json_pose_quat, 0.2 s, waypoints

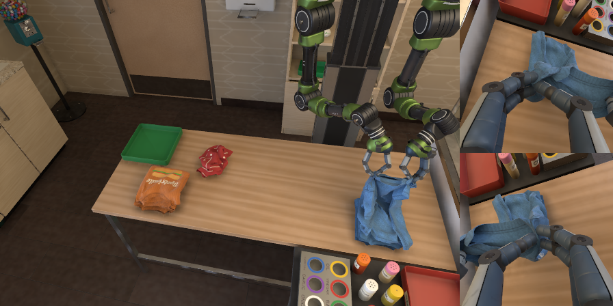R 487 80 219, 56 1 -83, -15 -98 -11, 0, tips 0 -7 141, 12 8 144, -12 10 144. L 488 215 219, 56 -2 -83, 13 -99 11, 0, tips 0 5 141, 12 -6 144, -12 -6 144. Base. Camera 1345 -262 1190, -66 -18 -73, -21 98 -6
{"right": {"position": [0.487, 0.080, 0.219], "rotation": [0.032, -0.953, 0.089, -0.289], "gripper": 0.000, "thumb": [0.000, -0.007, 0.141], "index": [0.012, 0.008, 0.144], "middle": [-0.012, 0.010, 0.144]}, "left": {"position": [0.488, 0.215, 0.219], "rotation": [0.034, 0.953, 0.079, 0.290], "gripper": 0.000, "thumb": [0.000, 0.005, 0.141], "index": [0.012, -0.006, 0.144], "middle": [-0.012, -0.006, 0.144]}, "base": [0.000, 0.000, 0.000]}

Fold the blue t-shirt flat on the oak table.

{"right": {"position": [0.483, 0.080, 0.211], "rotation": [0.034, -0.951, 0.087, -0.295], "thumb": [0.000, 0.013, 0.129], "index": [0.012, -0.010, 0.135], "middle": [-0.012, -0.008, 0.136]}, "left": {"position": [0.484, 0.215, 0.210], "rotation": [0.034, 0.951, 0.079, 0.296], "thumb": [0.000, -0.015, 0.129], "index": [0.012, 0.011, 0.135], "middle": [-0.012, 0.012, 0.134]}}
